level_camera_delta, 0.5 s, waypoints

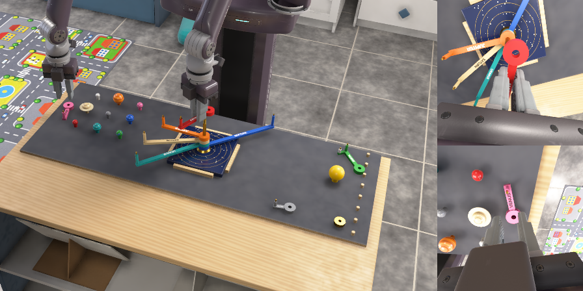R -429 1074 1418, 0 100 0, -100 0 4, 25. L -10 978 1219, 1 100 -1, 69 -1 -72, 11. Base. Camera 1156, 3 67 75, 100 -5 0

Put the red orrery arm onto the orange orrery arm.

R500500500 L491535505501500501489 B500500500
